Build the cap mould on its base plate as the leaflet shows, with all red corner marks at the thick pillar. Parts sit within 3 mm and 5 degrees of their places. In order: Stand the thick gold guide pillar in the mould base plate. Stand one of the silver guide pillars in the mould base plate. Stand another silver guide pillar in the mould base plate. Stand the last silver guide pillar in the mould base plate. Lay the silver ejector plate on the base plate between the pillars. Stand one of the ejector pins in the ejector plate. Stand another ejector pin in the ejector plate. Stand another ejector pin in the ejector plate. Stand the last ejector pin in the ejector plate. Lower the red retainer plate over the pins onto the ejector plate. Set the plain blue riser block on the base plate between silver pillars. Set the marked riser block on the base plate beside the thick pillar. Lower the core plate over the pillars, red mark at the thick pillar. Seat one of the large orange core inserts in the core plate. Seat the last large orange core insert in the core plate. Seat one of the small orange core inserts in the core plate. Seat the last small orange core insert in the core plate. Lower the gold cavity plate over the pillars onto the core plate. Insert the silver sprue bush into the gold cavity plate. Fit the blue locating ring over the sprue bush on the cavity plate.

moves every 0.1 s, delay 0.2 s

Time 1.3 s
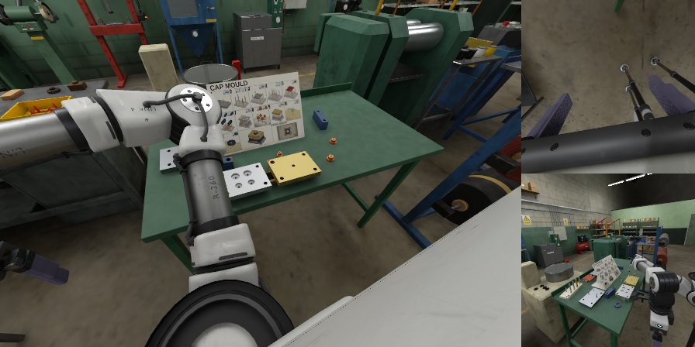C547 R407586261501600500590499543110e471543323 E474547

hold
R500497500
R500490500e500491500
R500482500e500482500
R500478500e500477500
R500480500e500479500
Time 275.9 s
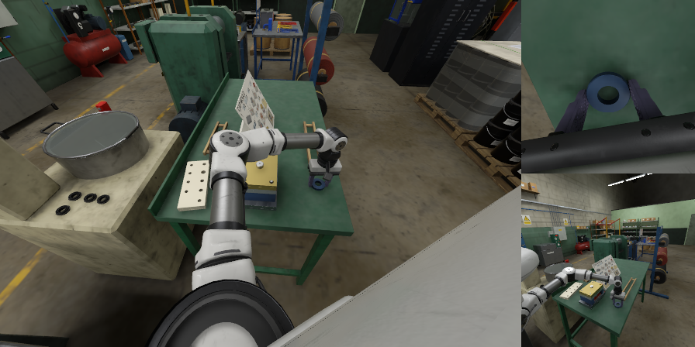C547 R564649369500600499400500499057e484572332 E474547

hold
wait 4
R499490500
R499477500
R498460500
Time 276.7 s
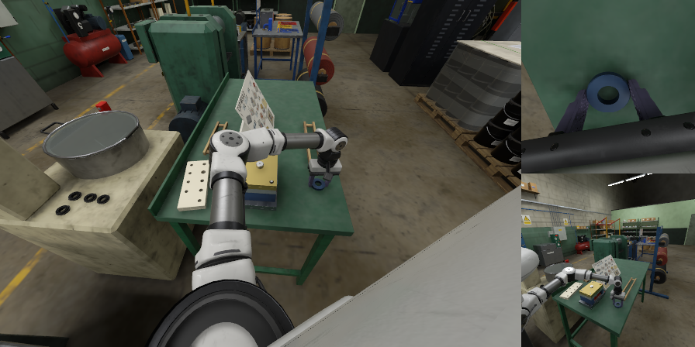C547 R564649369500600499400500499057e483571332 E474547

R495451499500501500500
R487448500500503500500
R478452499500506500500
R467459499500508500500
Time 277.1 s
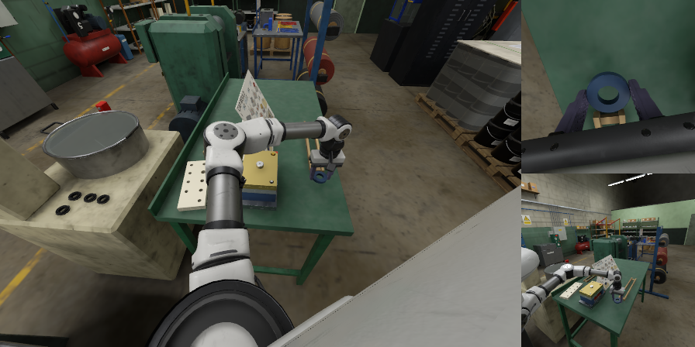C547 R562633369500600500400500500057e480561330 E474547

R459467498499510501500
R453475498499512501500
R449482498499513500500
R447486498500513500500
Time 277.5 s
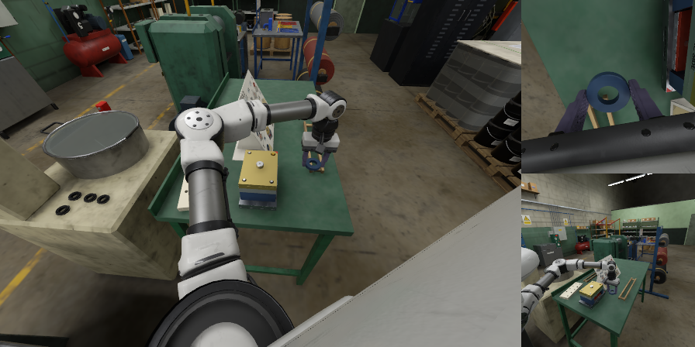C547 R547617368500600500401500513057e466554325 E474547

R447487498500513500500e460499480
R447488498500513500500
R447490498499513500500
R451494498499512501500
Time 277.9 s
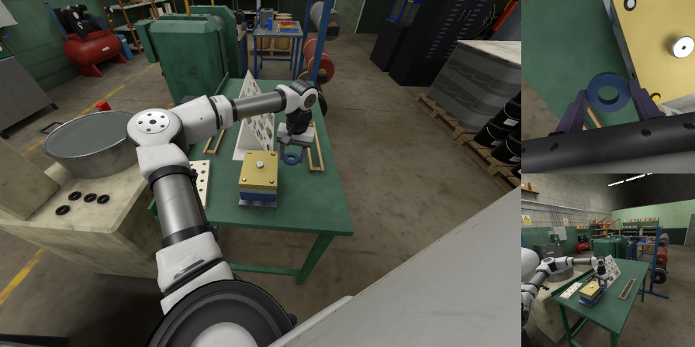C547 R526611368500600500405500532057e448553316 E474547

R458499498500510501500
R471506499500507500500
R482510500500504500500
R492508500500502500500
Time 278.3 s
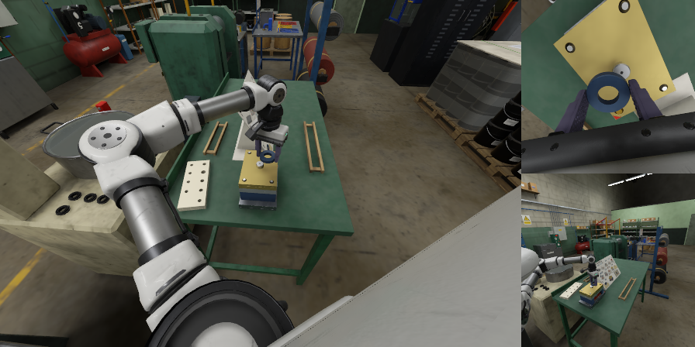C547 R506609367500600500412500547057e437554308 E474547

hold
hold
hold
R500505500
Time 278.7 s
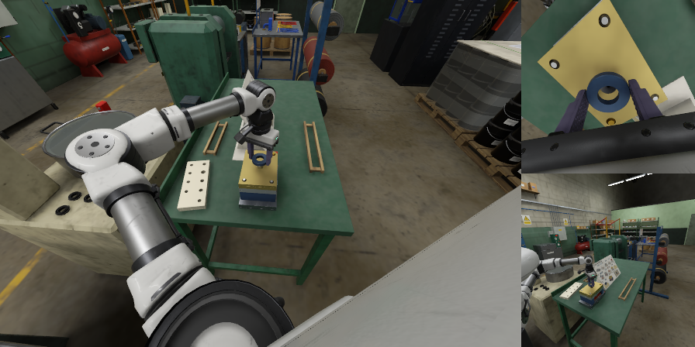C547 R503612367500600500413500549057e435555307 E474547

R499511499
R499513499
R500512500
R500511500
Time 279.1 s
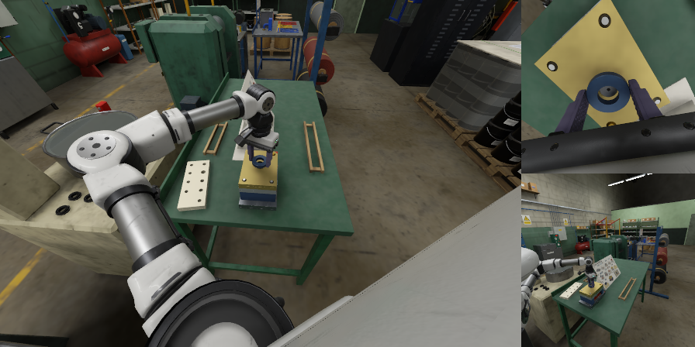C547 R503615367500600500413500549057e435557307 E474547

R500510500
R500505500
R500502500
hold
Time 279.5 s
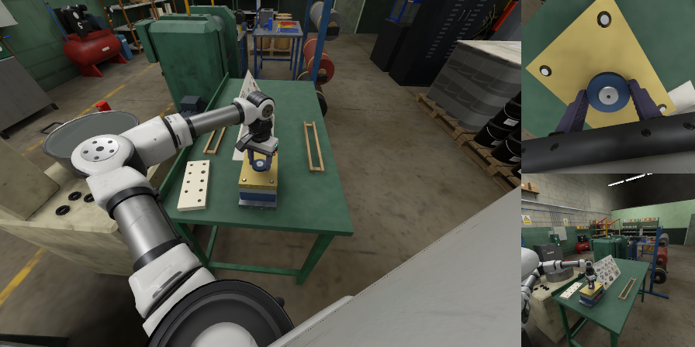C547 R503619367500600500413500549057e435558308 E474547

hold
R500503500500500500513
hold
hold
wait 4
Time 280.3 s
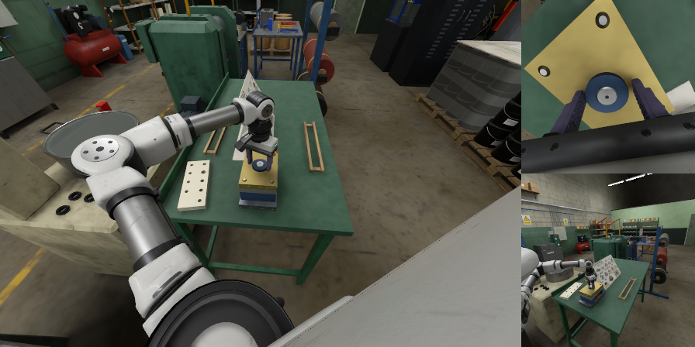C547 R503619367500600500413500549069e435558308 E474547

hold
R502493499500500500540
R502481499
R501467500
R500459500
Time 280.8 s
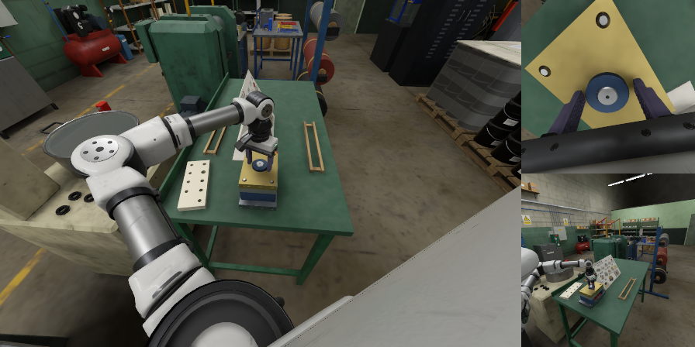C547 R503617367501600500413500549070e435557307 E474547

R500454500
R500455500
R501462500
R500471500
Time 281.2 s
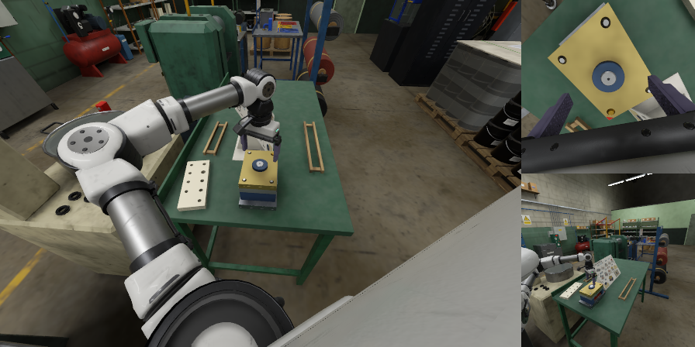C547 R503600367500600501413500549109e437548306 E474547

R500484500
R500494500
hold
hold
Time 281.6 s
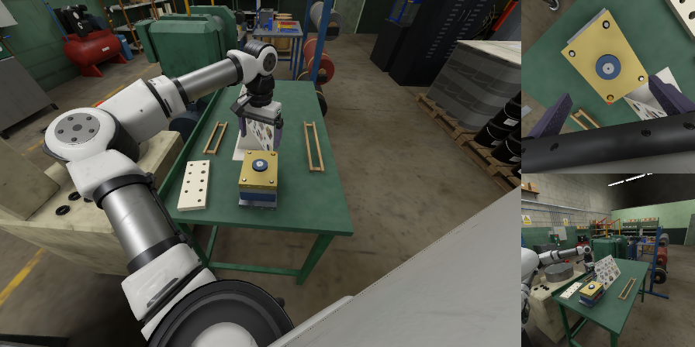C547 R503589367500600500413500549109e438544305 E474547

hold
hold
hold
hold
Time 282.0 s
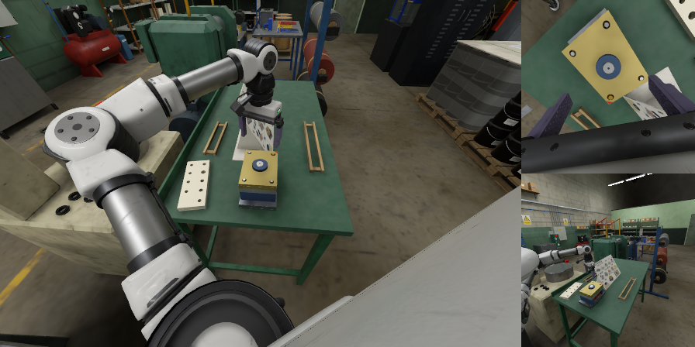C547 R503589367500600500413500549109e438544305 E474547

hold
hold
hold
hold
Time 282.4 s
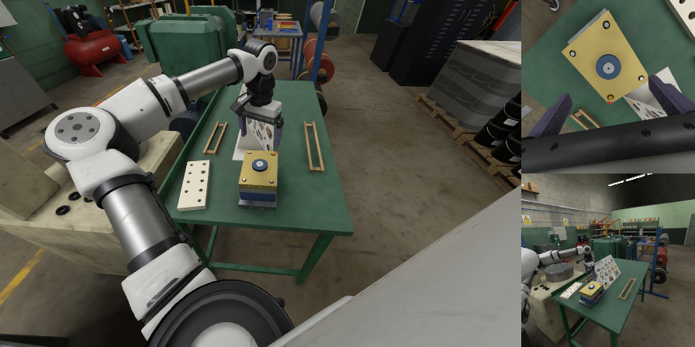C547 R503589367500600500413500549109e438544305 E474547

done
